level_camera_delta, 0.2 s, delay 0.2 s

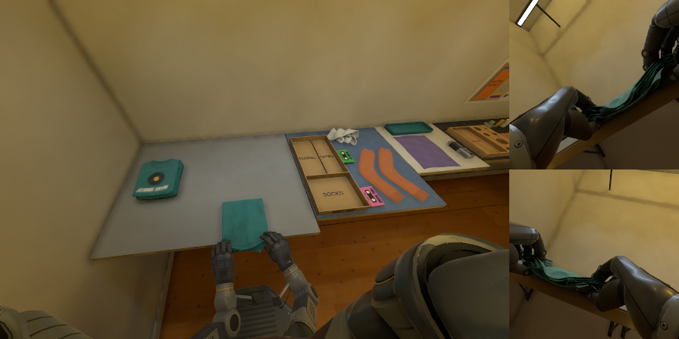R 36 721 238, -59 44 68, -7 -86 51, 7, tips 16 37 123, 21 58 125, 4 58 125, -13 55 122, -27 56 109. L -108 722 218, -14 51 85, 6 86 -51, 4, tips 16 -39 123, 21 -58 126, 4 -58 125, -13 -52 121, -28 -54 110. Base. Camera 740, 0 76 65, 100 0 0

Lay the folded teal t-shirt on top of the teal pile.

R501476501494500500493t500503499i500498499m500499499r500500500l500501500 L499476501494499500496t501487495i499511496m500504499r500499500l500499500 B500500500
